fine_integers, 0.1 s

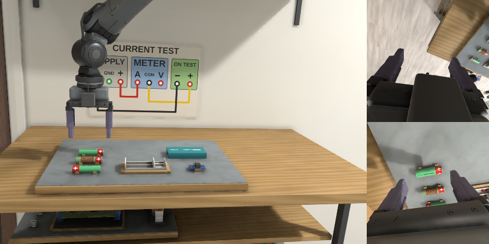R 398 -351 888, 0 0 -100, -26 -96 0, 86. L 390 -34 1080, 0 0 -100, 0 -100 0, 94. Base. Camera -493 -211 1145, 88 -41 -24, -41 -91 6
39763,-35105,88750,31125,-4182,-39,8600,39044,-3416,107968,31411,-3,-5,9400,0,0,0

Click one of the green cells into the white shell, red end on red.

39636,-35348,88695,31129,-4177,-48,8600,39055,-3402,107974,31417,-2,0,9400,-7,10,0
